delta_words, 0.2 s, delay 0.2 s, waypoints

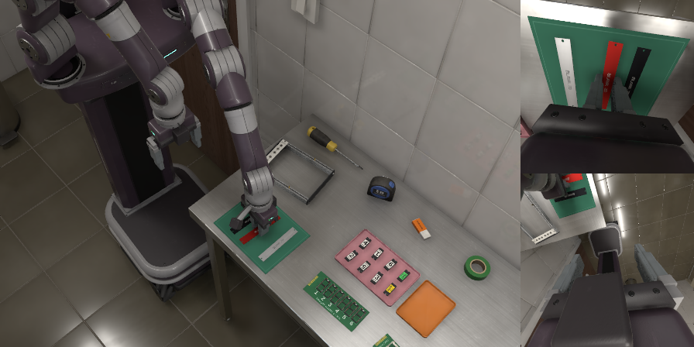R -211 1112 842, 0 100 0, -79 0 -62, 94. L -21 1387 793, 1 100 0, -63 1 78, 19. Camera 1403, -1 82 57, 100 2 0

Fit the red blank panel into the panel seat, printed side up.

R right 0 L right 3 up 17 away 4 ccw 1 close 10
